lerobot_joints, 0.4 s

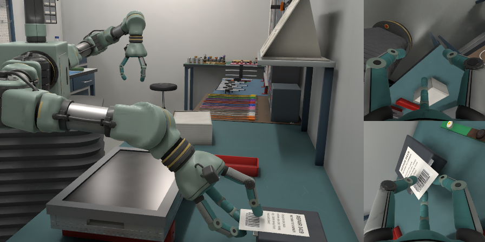R joints 87 90 -94 78 -110 42 4, 502 -727 74, 70 -25 -67, -63 23 -74, 34, tips 0 -25 147, 22 12 146, -22 13 146. L joints 110 72 -82 119 -125 141 52, 359 367 189, 0 0 -100, 57 82 0, 86, tips 0 51 147, 44 -25 147, -44 -25 146. Torso joints 266. Base. Camera 290 -1314 404, 16 96 -24, 99 -16 1
{"right_j1.pos": 86.7, "right_j2.pos": 90.0, "right_j3.pos": -93.8, "right_j4.pos": 78.4, "right_j5.pos": -109.7, "right_j6.pos": 41.5, "right_j7.pos": 3.6, "right_grip.pos": 24, "right_thumb_x.pos": 0.0, "right_thumb_y.pos": -25.4, "right_thumb_z.pos": 146.7, "right_index_x.pos": 21.8, "right_index_y.pos": 12.5, "right_index_z.pos": 146.3, "right_middle_x.pos": -21.8, "right_middle_y.pos": 12.7, "right_middle_z.pos": 146.5, "left_j1.pos": 109.8, "left_j2.pos": 71.6, "left_j3.pos": -82.1, "left_j4.pos": 119.5, "left_j5.pos": -125.4, "left_j6.pos": 141.4, "left_j7.pos": 52.1, "left_grip.pos": 60, "left_thumb_x.pos": 0.0, "left_thumb_y.pos": 50.8, "left_thumb_z.pos": 147.0, "left_index_x.pos": 44.3, "left_index_y.pos": -25.3, "left_index_z.pos": 146.6, "left_middle_x.pos": -44.4, "left_middle_y.pos": -25.4, "left_middle_z.pos": 146.4, "t1.pos": 265.8, "forward.pos": 0.0, "left.pos": 0.0, "turn_left.pos": 0.0}

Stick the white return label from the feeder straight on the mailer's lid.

{"right_j1.pos": 86.7, "right_j2.pos": 89.2, "right_j3.pos": -93.5, "right_j4.pos": 77.3, "right_j5.pos": -109.5, "right_j6.pos": 41.7, "right_j7.pos": 3.1, "right_grip.pos": 24, "right_thumb_x.pos": 0.0, "right_thumb_y.pos": -25.5, "right_thumb_z.pos": 146.2, "right_index_x.pos": 22.1, "right_index_y.pos": 12.5, "right_index_z.pos": 146.4, "right_middle_x.pos": -22.1, "right_middle_y.pos": 12.8, "right_middle_z.pos": 146.6, "left_j1.pos": 109.8, "left_j2.pos": 71.6, "left_j3.pos": -82.1, "left_j4.pos": 119.5, "left_j5.pos": -125.4, "left_j6.pos": 141.4, "left_j7.pos": 52.1, "left_grip.pos": 61, "left_thumb_x.pos": 0.0, "left_thumb_y.pos": 51.0, "left_thumb_z.pos": 147.0, "left_index_x.pos": 44.4, "left_index_y.pos": -25.3, "left_index_z.pos": 146.6, "left_middle_x.pos": -45.4, "left_middle_y.pos": -26.0, "left_middle_z.pos": 147.1, "t1.pos": 265.8, "forward.pos": 0.0, "left.pos": -0.1, "turn_left.pos": 0.0}
